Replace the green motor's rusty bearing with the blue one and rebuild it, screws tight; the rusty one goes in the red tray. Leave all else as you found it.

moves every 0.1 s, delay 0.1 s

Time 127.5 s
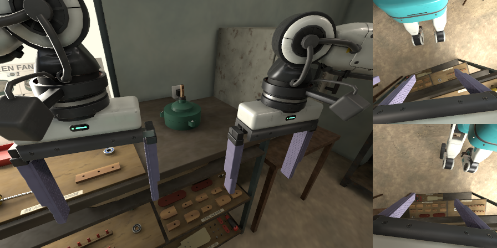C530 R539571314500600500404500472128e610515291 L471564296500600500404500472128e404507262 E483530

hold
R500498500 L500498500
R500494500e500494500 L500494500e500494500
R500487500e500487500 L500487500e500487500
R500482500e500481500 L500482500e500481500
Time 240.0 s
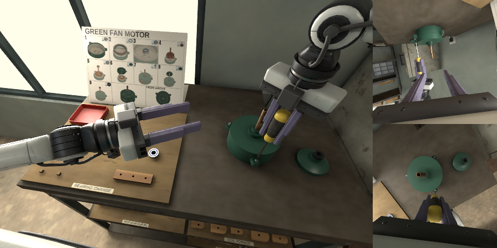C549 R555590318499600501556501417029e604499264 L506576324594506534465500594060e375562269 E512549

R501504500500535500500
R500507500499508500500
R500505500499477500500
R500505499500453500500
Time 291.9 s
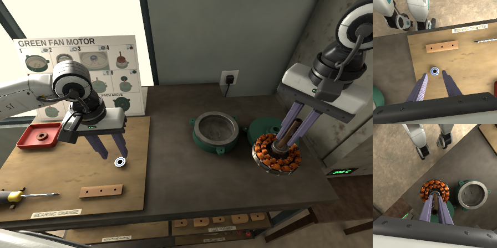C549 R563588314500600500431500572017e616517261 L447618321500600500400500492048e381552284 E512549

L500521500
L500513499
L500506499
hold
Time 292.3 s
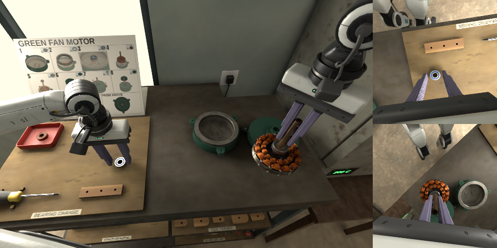C549 R563588314500600500431500572017e616517261 L448627321500600500400500492048e382555284 E512549

hold
L499499500500500501460
L499499500500500501460
L500500500500500500460
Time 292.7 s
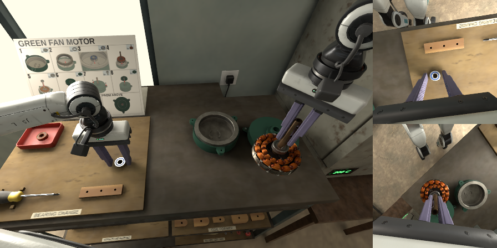C549 R563588314500600500431500572017e616517261 L448628321500600500400500492048e382555284 E512549

hold
L500500499500500500466
hold
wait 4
L499493499
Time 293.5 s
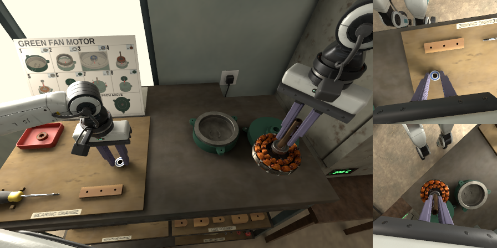C549 R563588314500600500431500572017e616517261 L448628321499600500400500492033e382556284 E512549

L500484500
L503473502
L508465503
L518468506
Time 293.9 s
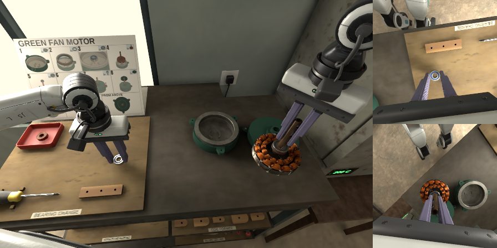C549 R563588314500600500431500572017e616517261 L448621321500600500400500492033e382554285 E512549

L529476510
L540487515500500500500
L548495518
L552500520
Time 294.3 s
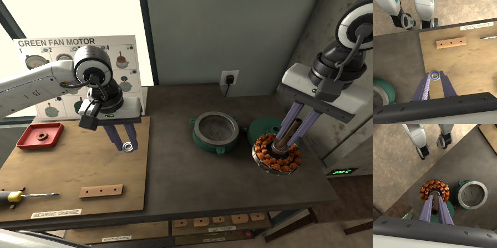C549 R563588314500600500431500572017e616517261 L463611326500600500400499492033e398556299 E512549

L554500521
L554501520
L553501520
L553501521
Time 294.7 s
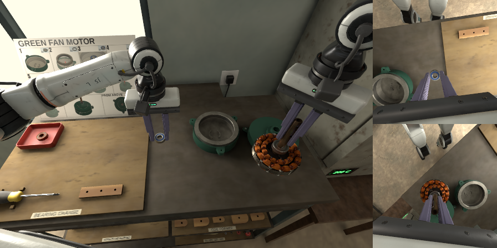C549 R563588314500600500431500572017e616517261 L483611334499600499400499492033e415557307 E512549

L554501521
L554501521
L553501520
L550501519
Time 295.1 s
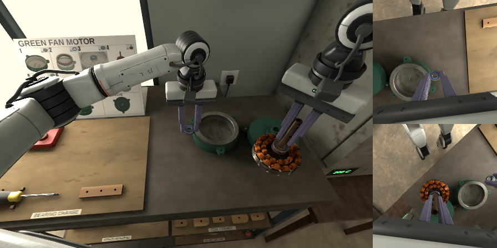C549 R563588314500600500431500572017e616517261 L507612343499600499400499492033e440555313 E512549

L545501518502500498500
L533500514
L520500509
L508500505
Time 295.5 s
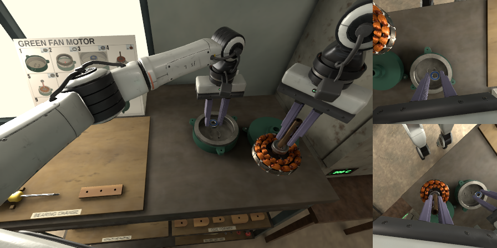C549 R563588314500600500431500572017e616517261 L526612349500600499400500492033e462550311 E512549

L502500501
hold
hold
hold
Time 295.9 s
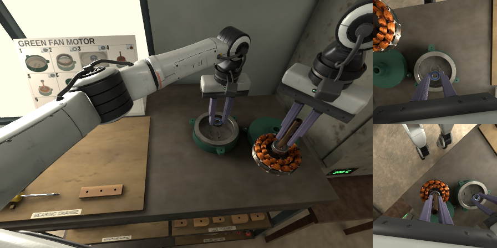C549 R563588314500600500431500572017e616517261 L528612351501600501400501492033e464549310 E512549

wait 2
L499506500
L499515500
L500528500
L500536500500500501500
